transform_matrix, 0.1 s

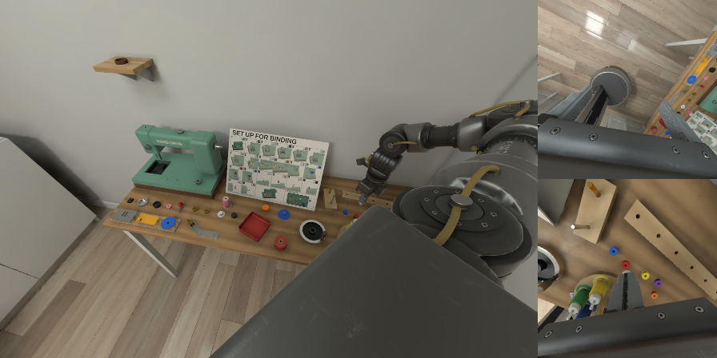R 251 -644 110, 0 -1 -100, -8 -100 0, 4. L 379 280 481, 0 0 -100, 78 -62 0, 110. Base. Camera 112 -50 746, 53 -43 -73, -63 -78 0
right matrix: 0.996 -0.084 0.001 0.251 -0.084 -0.996 -0.005 -0.644 0.002 0.005 -1.000 0.110; gripper: 0.004
left matrix: 0.620 0.784 0.001 0.379 0.784 -0.620 0.000 0.280 0.000 0.001 -1.000 0.481; gripper: 0.110
base: 0.000 0.000 0.000

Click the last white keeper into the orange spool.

right matrix: 0.996 -0.084 -0.001 0.209 -0.084 -0.996 -0.001 -0.620 -0.001 0.001 -1.000 0.122; gripper: 0.000
left matrix: 0.620 0.784 0.001 0.380 0.784 -0.620 -0.001 0.280 0.000 0.001 -1.000 0.482
